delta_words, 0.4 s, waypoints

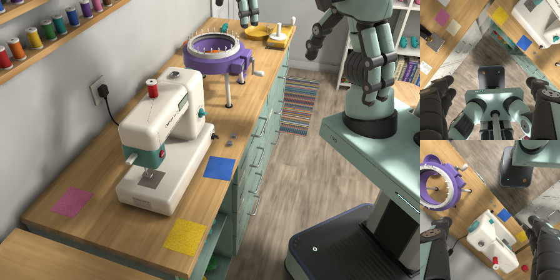R 53 345 963, 0 100 0, 42 0 -91, 152, tips 0 -92 177, 15 90 178, -15 90 178. L 238 330 575, 0 100 2, -43 -2 90, 152, tips 0 88 177, 15 -86 178, -15 -86 178. Camera 807, -3 65 76, 100 4 0

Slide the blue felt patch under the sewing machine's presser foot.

R right 0 L left 46 down 74 away 35 tipaway 6 ccw 4 close 28t500486500i500517500m500517500
